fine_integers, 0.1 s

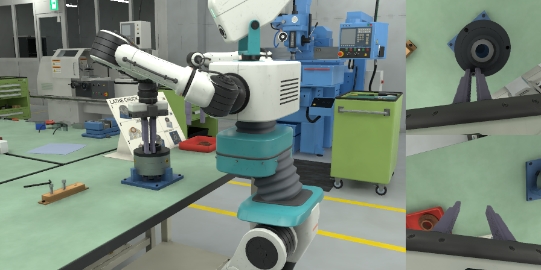R 424 -260 979, 0 0 -100, 35 94 0, 64. L 395 100 932, 0 0 -100, -50 -87 0, 12. Base. Camera -457 1191 1256, 49 -85 -20, -86 -50 0
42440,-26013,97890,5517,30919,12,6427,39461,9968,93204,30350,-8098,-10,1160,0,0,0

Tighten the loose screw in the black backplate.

42424,-25970,97877,5511,30916,-22,6486,39433,10120,93204,27281,-15649,-64,0,-14,8,4
